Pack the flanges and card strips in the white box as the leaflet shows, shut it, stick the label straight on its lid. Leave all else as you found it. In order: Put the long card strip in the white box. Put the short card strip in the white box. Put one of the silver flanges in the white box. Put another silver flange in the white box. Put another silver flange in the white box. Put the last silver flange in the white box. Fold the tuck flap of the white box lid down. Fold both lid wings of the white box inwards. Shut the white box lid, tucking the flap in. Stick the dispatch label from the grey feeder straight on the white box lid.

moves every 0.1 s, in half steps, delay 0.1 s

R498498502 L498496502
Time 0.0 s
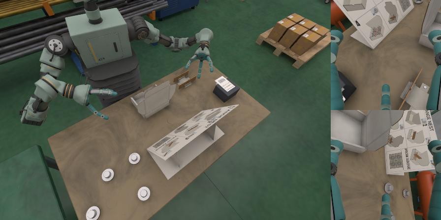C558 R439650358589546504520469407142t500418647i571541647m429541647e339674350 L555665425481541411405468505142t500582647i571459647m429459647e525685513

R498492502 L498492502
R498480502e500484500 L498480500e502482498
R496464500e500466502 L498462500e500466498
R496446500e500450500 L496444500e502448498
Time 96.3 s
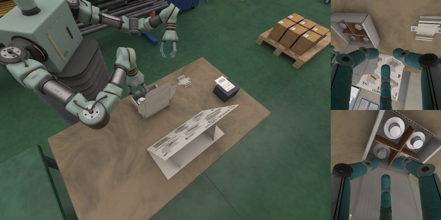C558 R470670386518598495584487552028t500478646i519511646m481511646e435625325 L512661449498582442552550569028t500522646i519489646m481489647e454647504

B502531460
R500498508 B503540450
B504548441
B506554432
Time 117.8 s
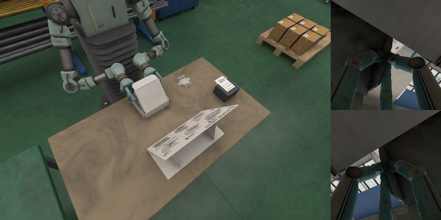C558 R464684383557519420548414514002t500490645i510505645m494502644e364684410 L498683408560519422528586542000t500507646i508495645m495498646e498686513

R490498498t500487502i511508502m485511503
Rt500492501i505504501m493505501
R490498502t500499500i501501500m499501500
R488498510500498500500
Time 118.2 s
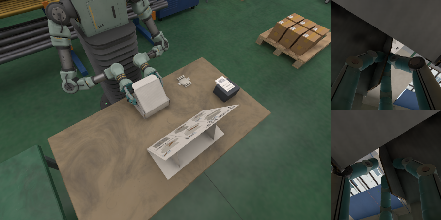C558 R463684382557519420549414514032t500476647i520512647m480512647e363684410 L498683408560519422528586542000t500507646i508495645m495498646e498686513

R478496524500492500500
R473494534498484500500e458486485
R463496537498476500500t500501500e438472469
R457496533498470500500
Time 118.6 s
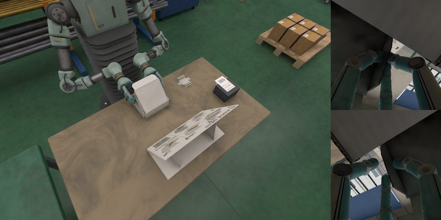C558 R460683387562519424548414517029t500477646i519512646m481511646e356682408 L498683408560519422528586542000t500507645i508495645m495498646e498686513

R448498515500464500500
R444496497500460500500
R448494479500462504500
R456490471498466508500
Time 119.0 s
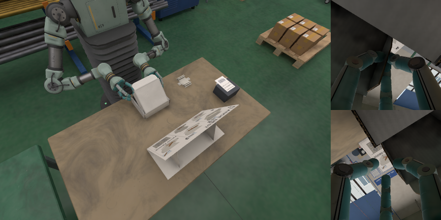C558 R451683389577519439543414527028t500478646i519511646m481511646e338669398 L498683408560519422528586542000t500507646i508495645m495498646e498686513

R471482468496474518500
R488476472494480524500e481416442
R502470478494484530500e507428444
R510468482495486532500
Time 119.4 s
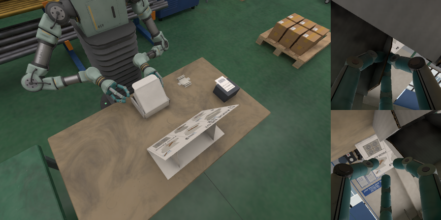C558 R447680383583529452549421537028t500478646i519511646m481511646e333654389 L498683408560519422528586542000t500507646i508495645m495498646e498686513

R512466488493486534500
R514466490493488534500
R512464492493486534500
R512464494493486534500t500495500i504502500m496502500
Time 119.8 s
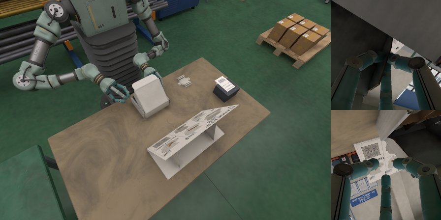C558 R449675381579543457561434545028t500478646i519511646m481511646e338644381 L498683408560519422528586542000t500507645i508495645m495498646e498686513

R510460496493484534500t500491500i507504500m492504500
R510458498495484534500m493504500
R510454500495482534500
R510452502495482536500
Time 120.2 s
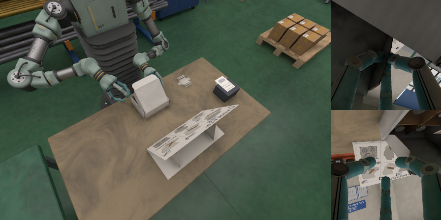C558 R451670380574556462567448553043t500470646i525515646m475515646e344632374 L498683408560519422528586542000t500507645i508495645m495498646e498686513

R510450506493480536500
R512450510493478536500
R516452516495476536500e558418477
R522456522495476536500e570416481
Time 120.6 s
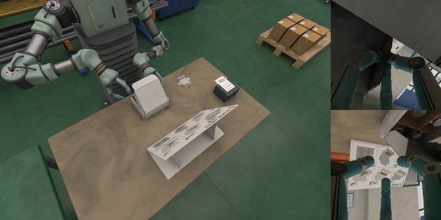C558 R453661382563571468569468565045t500469646i526515647m474515646e353619369 L498683408560519422528586542000t500507645i508495645m495498646e498686513

R528462526493476536500
R534468529493476538500
R541474533493476538500
R547482537493476538500
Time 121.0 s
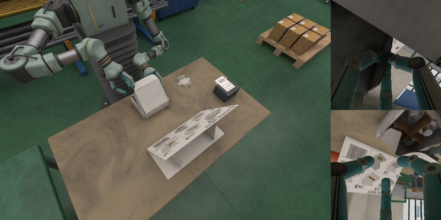C558 R458655386550583474563486576045t500469646i526515647m474515646e368605368 L498683408560519422528586542000t500507645i508495645m495498646e498686513

R555488541493478538500
R559496543493478538500
R565500547493478538500
R565506547493478536500
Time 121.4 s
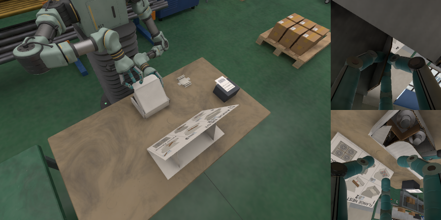C558 R468655393532591476553504585045t500469646i526515647m474515646e390595371 L498683408560519422528586542000t500506645i508495645m495498646e498686513

R557512543494480530500
R545518535496484524500
R528524524496490514500
R514526512498496508500
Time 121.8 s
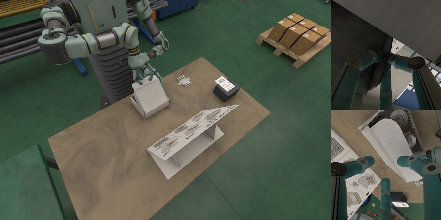C558 R477658400519595475542515589045t500469646i526515647m474515646e407592378 L499683408560519422528586542000t500506645i508495645m496498646e498686513

R504528504
R500528498
R502528494504500502500
R506526488506500504500
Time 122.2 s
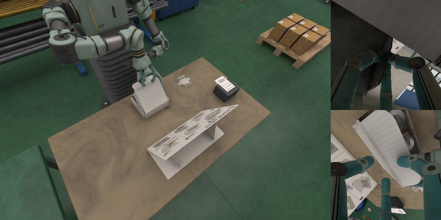C558 R478663400518595475542515590045t500469646i526515646m474515646e409596378 L498683408560519422528586542000t500507645i508495645m495498646e498686513

R510524484512500508500
R510520484514500510500
R508516486514500510500
R506510490512500508500
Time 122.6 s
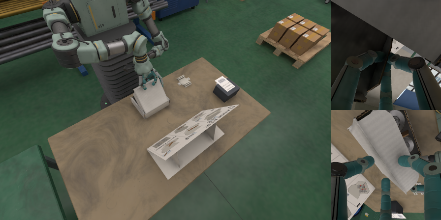C558 R480667398513598483541511591046t500469646i528516646m474515646e410600379 L498683408560519422528586542000t500507645i508495645m495498646e498686514

hold
R500502496
Ri496498500
Li468518471
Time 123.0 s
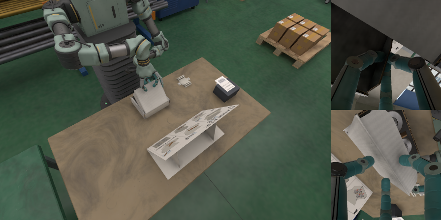C558 R481668397510599487540508591047t500469646i529517647m474515646e410601379 L498684409560519422528586542000t500507645i508495645m496498646e498686514

Ri495498500
hold
Ri495497500
Ri494497499
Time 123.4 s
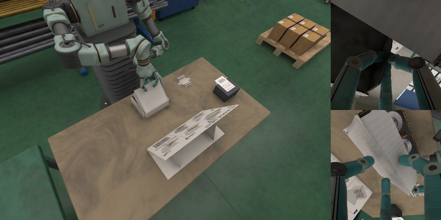C558 R481668397510599487540508591047t500469646i529516647m474515646e410601379 L498684409560519422528586542000t500507645i508495645m495498646e498686514

hold
Ri494497499
Ri494497499
L498500502t500482487i475514480m523513479
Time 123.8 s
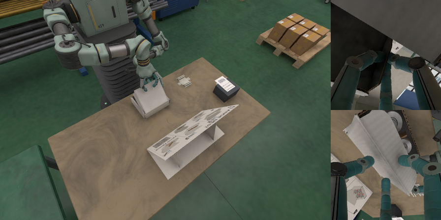C558 R480668398510599487540508591046t500469646i528516647m474515646e410601379 L498684409560519422528586542000t500507645i508495645m495498646e498686514

Ri493497499 L500500502t500499496i493504493m505502493
L502500504t500513500i508495500m488493500
L504500506t500514501i511493501m486491501
Ri493497498 L504500508t500514502i512492502m486490503
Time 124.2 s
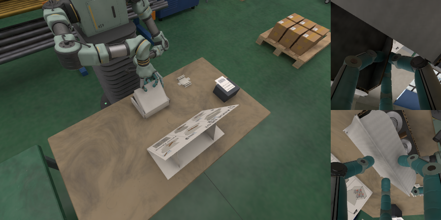C558 R480668397510599487540508591046t500469646i527516647m474515646e410601379 L499684409560519422528586542014t500516645i513493645m488494644e498685514

L504500506t500509502i507496502m492494502
L500498508t500502501i502499501m497498501
Ri496498499 L492498512500502500500
L484498524500508500500t500498500
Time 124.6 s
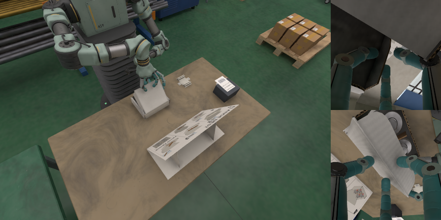C558 R480668397510599487540508591044t500469646i525515646m474515646e410601379 L499684410559519422528586543030t500524647i520488647m481489646e499685516

L477496534500516500500
Ri497499499 L475496546500524500500i499500500e547476551
Ri498499500 L479496550500530500500
L499498552500536498500
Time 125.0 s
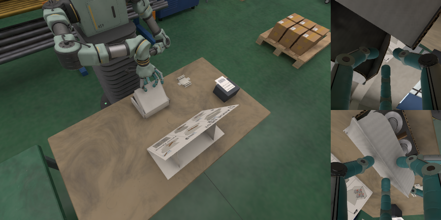C558 R480668397510599487540508591044t500469646i524515646m474515646e410601379 L495683416551519416532586539029t500522647i519489647m481489647e505682524

Ri499499500 L519498550500538498500
R498502500498500498500i499499500 L539498545502538496500
R496506502496500498500 L551498541506534492500t500497500i498502500m503502500
R490512506492500494500i499500500 L556498531510526482500t500495498i494504498m505503498e571406549
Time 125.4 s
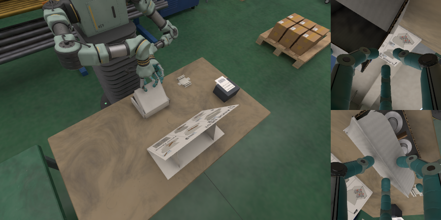C558 R480668398510599487540508591044t500469646i525514646m474515646e410601379 L499683425529520406543585531027t500522647i519489647m481489647e521667538

R486516510490500492500i499500501 L556500523514516472500t500498500i498501500m502501500e554422529
R482522514486500488500i500500501 L552500515517510466500
R480528516484500488500i500500501 L550500511519508462500
R480530516480500486500 L550500509519506460500
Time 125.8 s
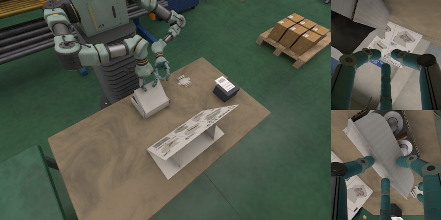C558 R479671399515597481541512591046t500469646i526515647m472515647e409603378 L508684428525523406558574534022t500519647i516491646m483490646e529654543

R482530516480500484500 L552500509519506458500
R484530516478500484500m502501500 L552500509519504460500
R484532514478500484500 L550500509519504460500
R486534512478500484500 L550502509519504460500
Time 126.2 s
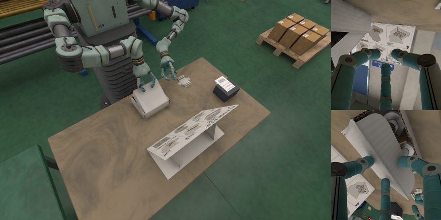C558 R477676402523592469542519589046t500469646i527517647m472515647e410605378 L518685430528528408576553539023t500520647i516490647m483490646e533648544

R486534512480500484500m502501500e510538506 L550502509521506460500
R488532510480500484500i499497499e512538508 L550500509521506460500
R490530508482500486500i498497499e514536510 L550500509519506460500
R492522506486500490500e512530510 L550500509519504460500
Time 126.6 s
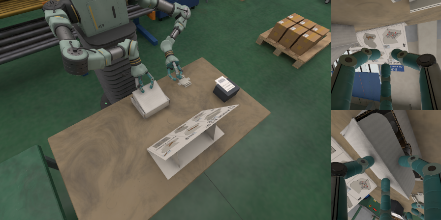C558 R475682404532585458544526586047t500469646i528517647m473515647e412611380 L527686432532532411587527541023t500520647i516490647m483490646e535642544

R494516504490500492500i497496499m502501500e508520506 L550502511519504460500
Re504514504 L550500509519504460500
Ri496495498m503501500 L550500509519506460500
L550500509519506460500
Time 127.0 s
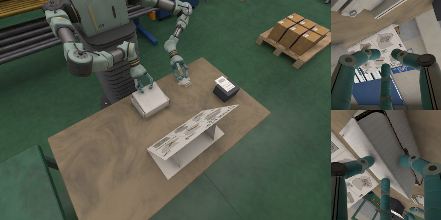C558 R474685405535581453545529584047t500469646i528517647m473515647e413614380 L537686434538533414592499540023t500520647i516490647m483490646e537638545

Rm503502500 L550500509519506458500
L550502511519504460500e508480494
Ri495495498 L550502511519504460500
L550500509519504460500
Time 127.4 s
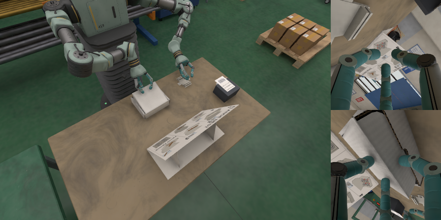C558 R475685405535581453545529584047t500469646i528516647m473515647e413614380 L547687436544533416589472535023t500520647i516490647m483490646e538634544

L548500509521506460500
Ri494494499 L548500509521506460500
Rm503503500 L550500511519506460500
L550502511519504460500
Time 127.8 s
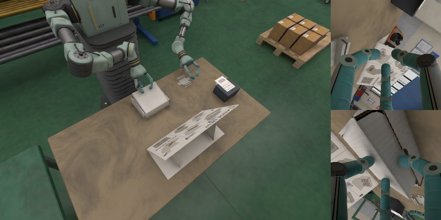C558 R474685405535581453545529584047t500469646i528516647m473515647e413614380 L556687437549532419580446527023t500520647i516490647m483490646e539632544

Ri494494498m504503500 L550502511519504460500
Ri494494498 L550500509519504458500
Ri493494498 L550502509519506458500
L550502509519506460500
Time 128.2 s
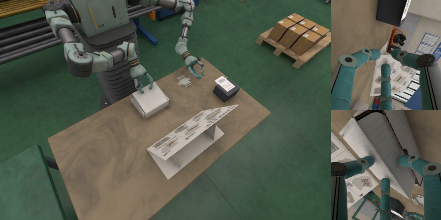C558 R474685405535581453545529584046t500469646i528516647m473515647e413614380 L566688439554528421564425517023t500520647i516490647m483490646e539632543

L550502509519506460500
L550500509519504460500e504496484
Rm504504499 L550502511519504460500
Ri492493497 L550500509519504460500
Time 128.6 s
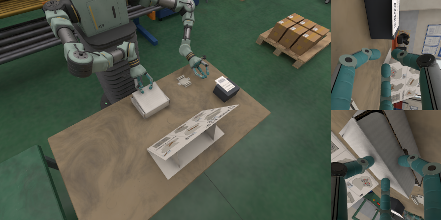C558 R474685405535581453545529584046t500469646i528516647m473515647e413614380 L575689441558524422544410505023t500520647i516490647m483490646e540631542

L550502511519504460500
R498500498498500500500 L548500509519504462500
Rm505504500 L544500509517504466500
L532498507514504474500
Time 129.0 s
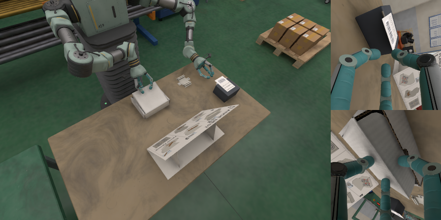C558 R475685405535581453546529584046t500469646i527516647m473515646e413614380 L585690443561519423520402493023t500520647i516490647m483490646e540632540

L520498506508502482500
L510498502504502490500
hold
Ri492494497
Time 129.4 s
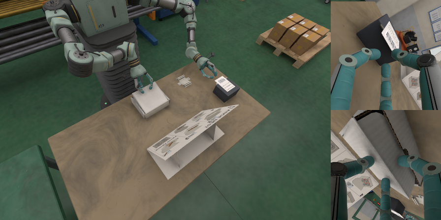C558 R475685405535581453546529584046t500469646i527515647m473515647e413614380 L589690444562516423509401487023t500520647i516490647m483490646e540632539

hold
hold
Rm505505500
Ri492494497
L496496500
Ri491494497
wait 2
R496500500
R494500502
R490502506
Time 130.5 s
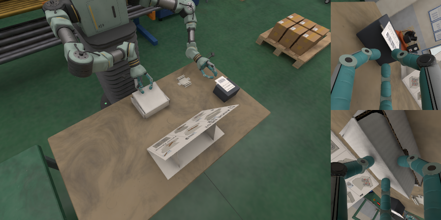C558 R474685405535581453546529584046t500469646i526515646m473515647e413614380 L589690444561516423510401487023t500520647i516490647m483490646e540632539

R488504510m506505499
R488508512
R490514512
R492520510i497498499m505502499
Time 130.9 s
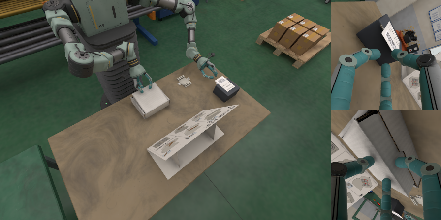C558 R473686406535581453546529584042t500469646i521511645m474518647e414615381 L589690444561516423510401487023t500520647i516490647m483490646e540632539

R492524506i500500499
R494526504i504503501m504501499
R494524502i506505502m504500499
R496520502i506504502m503499499
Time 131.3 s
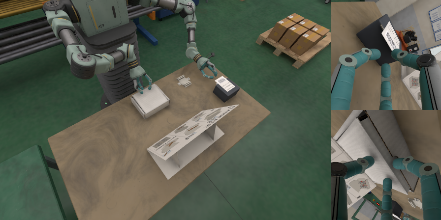C558 R473690407535581453546529584041t500469646i521512644m475518647e414619382 L589690444561516423510401487023t500520647i516490647m483490646e540632539

R496514502
R496510500i502501501m502499499
R496506500m502499500
Rm502499500
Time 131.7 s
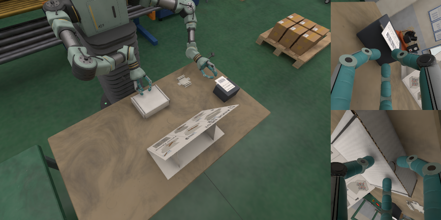C558 R472693408536581453545529584045t500469646i526515646m475517646e414621382 L589690444562516423510401487023t500520647i516490647m483490646e540632539

Rm502499500
Rm502499500
Rm501498500
hold
L498496498
R498494500 L500496496500504500500
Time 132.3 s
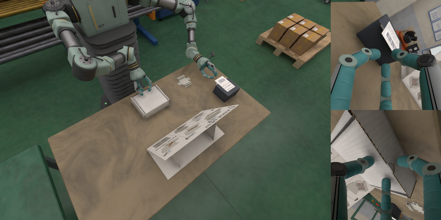C558 R472693408535581453545529584045t500469646i526515647m474515646e414621382 L589690444561516423510401487023t500520647i516490647m483490646e540632539

R496488500m501499500 L504496492500510500500
R496478502 L510496486498518500500
R496468504m499500500 L516496482498522502500
R496456506 L520496476498520502500
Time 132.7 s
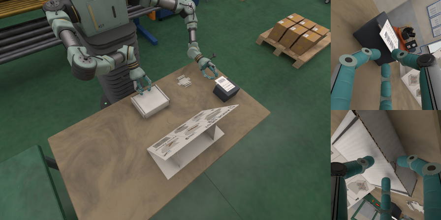C558 R472690408535581453545529584044t500469646i526515647m475515646e414618382 L591690440553515416509401488023t500520647i516490647m483490646e540632538

R494448506m498501500 L520496474500516502500
R494444504 L518496472
R494448504 L516494474t500496500i496502500m503502500
R496458502 L512494480t500495500i496503500m504502500
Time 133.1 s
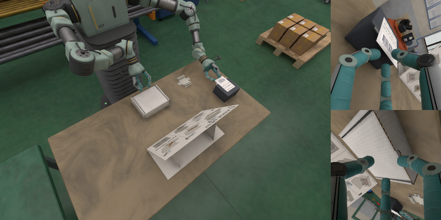C558 R472682409535581453545529584045t500469646i526515647m473515646e415610381 L594690436548516414509401487022t500519647i516490647m483490647e540633533

R496470502 L506494486500500500500t500495500i496503500m504502500
L502496496t500495500i495503500m504503500
Lt500495500i495503500m504503500
R498496500 Lt500495500i495503500m504503500
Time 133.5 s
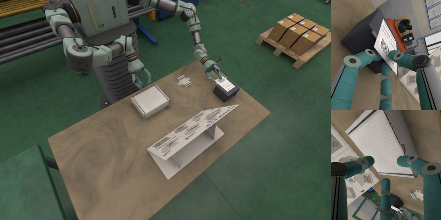C558 R471678409535581453545529584046t500469646i526515647m473515646e415607381 L596690434548516414509401487010t500512647i511494647m488493647e540634531

L496496500t500495500i495503500m505502500
Lt500499500i495503500m505502500
Li496503500m505502500
Li496502499m505503500
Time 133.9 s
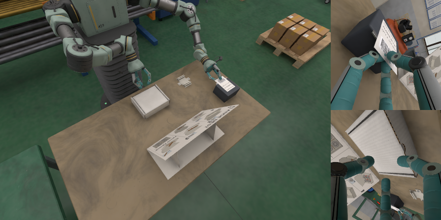C558 R472678409535581453545529584046t500469646i526515647m473515646e415607381 L596690434548516414509401487002t500511648i507496648m493495647e540634531

Lt500488494i486508491m512507492
Lt500478487i475514480m522513481
Lt500472482i468518470m530517471
hold
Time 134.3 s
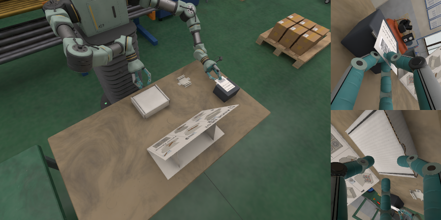C558 R472678409535581453545529584046t500469646i526515647m473515646e415607381 L596690434548516414509401487000t500508646i505498647m495497646e540634531

R496498502 Lm528516474
R494498502
hold
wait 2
R502492502502498500500t500504500i496498500m503498500 L492496504
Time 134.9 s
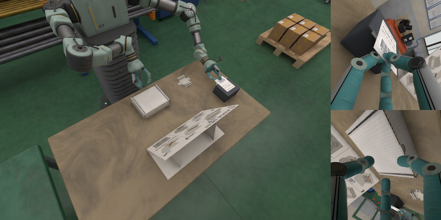C558 R471678409535581453545529584046t500469646i526515647m473515646e415607381 L596690434548516414509401487000t500508646i505498647m495497646e540634531

R510484502506496502500m504498500 L490492510
R520474502512490502500t500504500i495498500 L482486518e504486514
R526466502516486504500t500504500i495498500m504498500 L474478528
R528462500520482504500t500504500m504498500 L467468539
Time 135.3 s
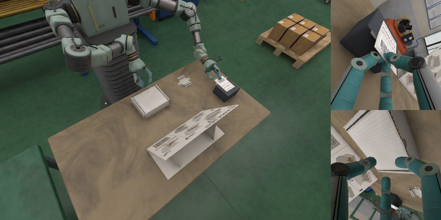C558 R475674409536585461539524589035t500475646i521513647m478513646e412606380 L593688437548516414509401487000t500508646i505498646m495497646e541631534

R532460493522478502500t500500501i499499500m500499500 L465458537
R530466482524478502500t500506498i491495496m508495497 L454456523500502500500
R526474472522478500500t500502500i500499500m502499500 L440460505
R519482462522480500500t500506498i493496497m507496498 L418466483500504502500
